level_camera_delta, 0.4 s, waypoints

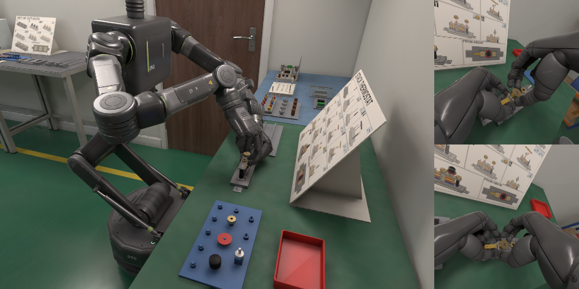R 94 424 696, 0 100 0, 66 0 -75, 24, tips 15 27 124, 24 66 125, 6 66 125, -10 40 65, -21 39 59. L 98 457 699, -55 47 -69, -78 0 62, 6, tips 15 -32 124, 16 -61 125, 7 -44 65, -10 -42 57, -21 -41 52. Base. Camera 491, 1 50 87, 100 -1 0

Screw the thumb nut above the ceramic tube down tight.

R501499500500457500499t500500500i500499500m500500500r500500501l500500500 L500500500500500500494t501493498i501505498m500500500r500500500l500500500 B500500500
